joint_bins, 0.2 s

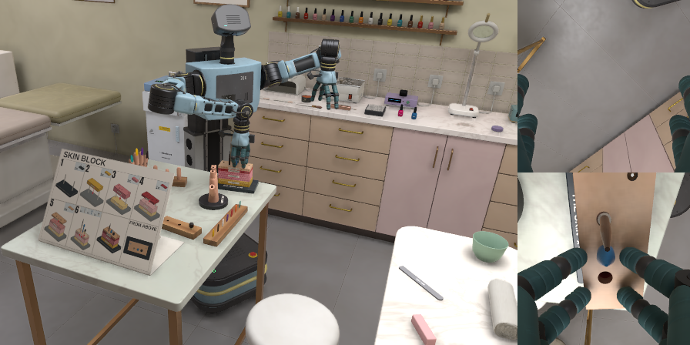R joints 98 48 -106 129 89 -79 -50, 348 -132 112, -2 0 -100, -64 77 1, 24, tips 19 -20 131, 19 20 131, -19 19 131, -19 -19 131. L joints 124 56 -98 106 -67 104 -144, 424 237 328, 0 0 -100, -97 26 0, 112, tips 19 66 131, 19 -66 131, -19 -66 131, -19 66 131. Torso joints 685. Base. Camera 1664 -1105 809, -71 57 -41, 62 79 4

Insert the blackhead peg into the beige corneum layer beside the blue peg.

136 129 130 130 137 125 127 63 128 127 128 128 130 128 128 130 128 128 125 128 128 128 128 128 128 128 128 255 128 128 128 128 128 128 128 128 128 128 128 128 128 128 128 128
